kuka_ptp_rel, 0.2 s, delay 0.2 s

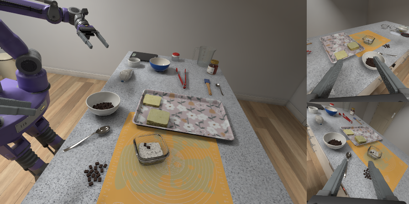R joints 55 -10 105 68 93 68, 343 -321 220, 67 58 -47, 73 -65 23, 53. L joints 34 -32 96 72 71 99, 351 171 245, 73 -57 -38, -57 -81 12, 80. Torso joints 292. Camera 681 -647 523, -3 82 -57, 99 11 10

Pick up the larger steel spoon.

R: PTP_REL {A1 -6.86, A2 1.41, A3 2.84, A4 -5.82, A5 -5.12, A6 6.09}
R: GRIP(32.3)
L: PTP_REL {A1 1.60, A2 -2.17, A3 -1.12, A4 -0.43, A5 -5.42, A6 2.70}
